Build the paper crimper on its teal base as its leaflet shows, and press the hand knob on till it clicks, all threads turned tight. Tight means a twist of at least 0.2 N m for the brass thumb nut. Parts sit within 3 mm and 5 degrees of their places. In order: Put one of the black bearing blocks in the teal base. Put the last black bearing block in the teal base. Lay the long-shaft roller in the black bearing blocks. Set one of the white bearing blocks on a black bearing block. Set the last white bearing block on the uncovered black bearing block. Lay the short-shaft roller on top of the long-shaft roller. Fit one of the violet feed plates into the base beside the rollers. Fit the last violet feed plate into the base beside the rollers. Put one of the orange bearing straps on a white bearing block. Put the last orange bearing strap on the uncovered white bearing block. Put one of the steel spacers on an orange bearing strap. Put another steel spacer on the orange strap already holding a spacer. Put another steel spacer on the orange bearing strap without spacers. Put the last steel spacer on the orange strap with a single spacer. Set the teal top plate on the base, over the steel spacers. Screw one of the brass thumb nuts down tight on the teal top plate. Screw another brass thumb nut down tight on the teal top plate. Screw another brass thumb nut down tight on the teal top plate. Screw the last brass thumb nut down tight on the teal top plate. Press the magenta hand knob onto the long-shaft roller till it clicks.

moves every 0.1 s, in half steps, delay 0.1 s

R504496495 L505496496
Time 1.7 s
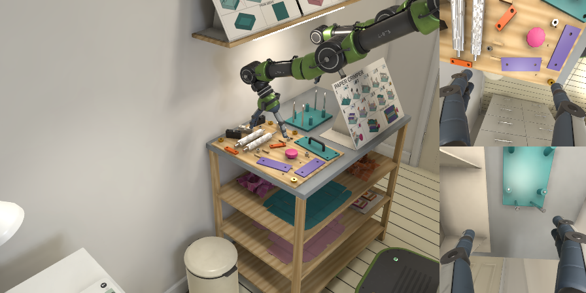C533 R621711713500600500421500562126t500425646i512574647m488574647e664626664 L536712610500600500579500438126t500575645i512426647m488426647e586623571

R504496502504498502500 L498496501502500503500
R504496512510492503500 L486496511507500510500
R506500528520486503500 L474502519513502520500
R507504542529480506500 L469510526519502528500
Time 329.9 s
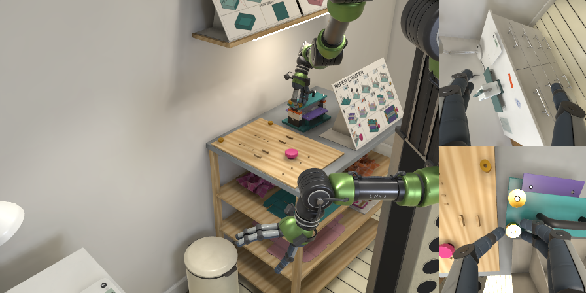C533 R579720680503600504557495582026t500478645i512521646m488521646e588635610 L514704437424564499564576501126t500575645i512426647m488426647e632651439

R503496497498380499500
R503496497498382499500
R501496496498382499500
R501496496498382499500
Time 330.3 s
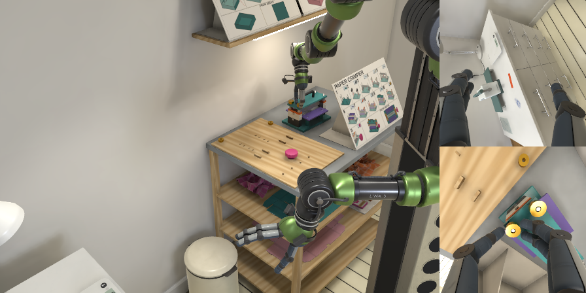C533 R579720680500600505499495600026t500478645i512521646m488521646e584629615 L514704437424564499564576501126t500575645i512426647m488426647e632651439

R503498497500378500500
R503498500500374500500
R501498498500368500500
R501496498500364497500
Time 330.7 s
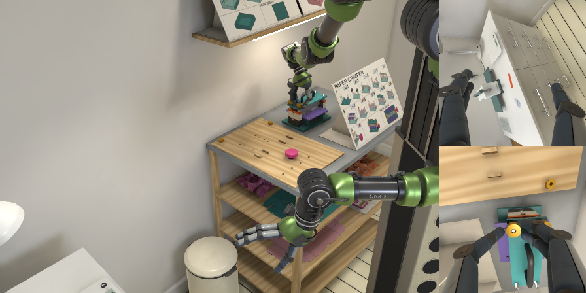C533 R579719680496600503435495576026t500478645i512521646m488521646e580633611 L514704437424564499564576501126t500575645i512426647m488426647e632651439

R503498497500362497500
R504498498501362498500
R501498498501362498500
R501498498501360498500
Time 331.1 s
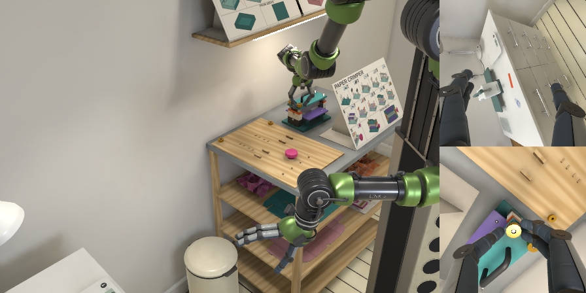C533 R579719680495600499400495497026t500478645i512521646m488521646e579642599 L514704437424565499565576501126t500575645i512426647m488426647e632651439

R500498500501360498500
R500498500503360500500
R500500500502364501500
R500500500503368503500
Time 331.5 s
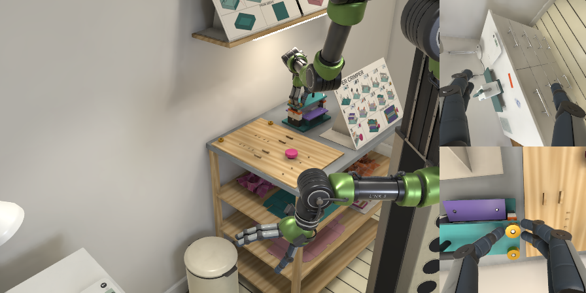C533 R579719680497600495434495425026t500478645i512521646m488521646e581649587 L514704437424564499564576501126t500575645i512426647m488426647e631651439

R502500501503384503500
R502498501504422501500
R502496501504460501500
hold
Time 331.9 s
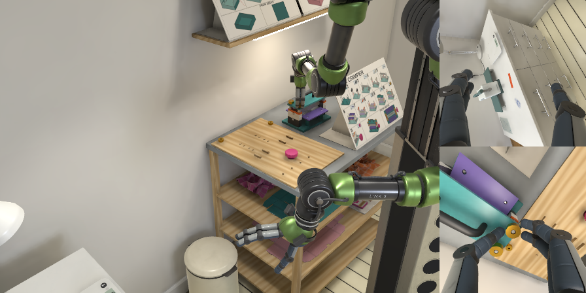C533 R579720681500600495488495401026t500478645i512521646m488521646e584652581 L514704437424564499564576501126t500575645i512426647m488426647e632651439

hold
R501500498
hold
Rt500502500i500499500
R501498498500510500500t500505500i500496500m500496500
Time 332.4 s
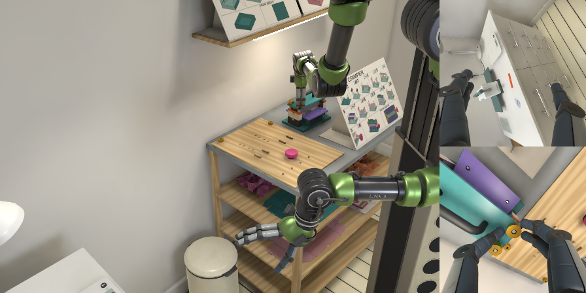C533 R579720681500600496491496400026t500478645i512521646m488521646e585652580 L514704437424564499564576501126t500575645i512426647m488426647e632651439

R501498498500526500500t500505500
R501498496500558500500t500504500i500496500
R501498496500594500500t500501499i500499500m500499500
R501498496500618500500t500507497i500496498m500495498
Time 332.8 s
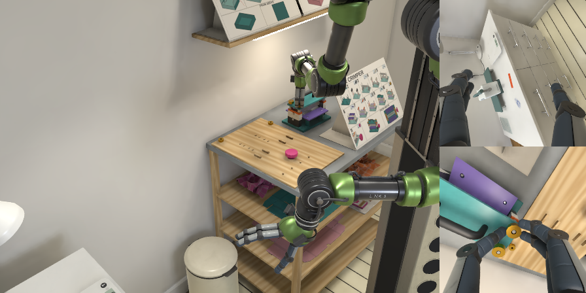C533 R579720681499600496471495404019t500482646i512517646m488518646e584652581 L514704437424564499564576501126t500575645i512426647m488426647e632651439

R503498497501632498500t500513494i500492497m500491497
R504498498501636498500t500516493i500490496m500490496
R504496495500638497500
R503496497500636497500t500514495
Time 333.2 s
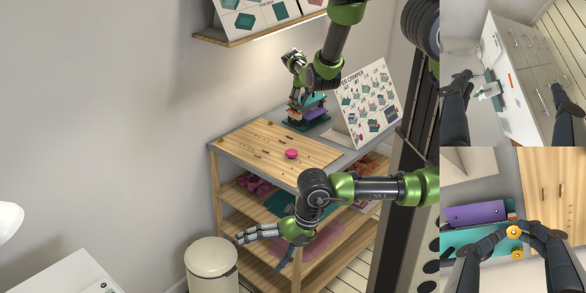C533 R579720681495600498414495449015t500484644i512515645m488515645e581649587 L514704437424564499564576501126t500575645i512426647m488426647e632651439

R501496496500636497500
R501496496500636497500
R501496496498636499500
R501494496498632499500
